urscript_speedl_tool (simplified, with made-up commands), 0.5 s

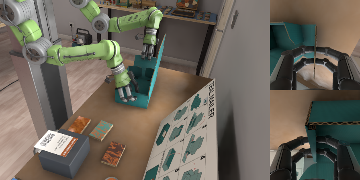R 29 550 706, 46 88 -12, 26 -1 97, 4, tips 18 -11 130, 18 9 130, -18 9 131, -18 -12 131. L 101 510 1026, -9 93 -36, 23 37 90, 0, tips 18 7 129, 18 -7 131, -18 -7 131, -18 7 129. Base. Camera 593, 4 58 82, 100 -6 0

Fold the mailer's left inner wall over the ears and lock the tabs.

right: speedl(in_tool([0.000, -0.001, 0.000, 0.00, 0.00, 0.00]), a=5)
right: rq_move(255)
right: set_thumb([0.000, 0.000, 0.000])
right: set_index([0.000, 0.000, 0.002])
right: set_middle([0.000, 0.000, 0.002])
right: set_ring([0.000, 0.000, 0.000])
left: speedl(in_tool([0.000, -0.135, -0.020, -0.60, -0.01, 0.01]), a=5)
left: rq_move(255)
left: set_thumb([0.000, 0.000, 0.000])
left: set_index([0.000, 0.000, 0.000])
left: set_middle([0.000, 0.000, 0.000])
left: set_ring([0.000, 0.000, 0.000])
set_base([0.000, 0.000, 0.000])
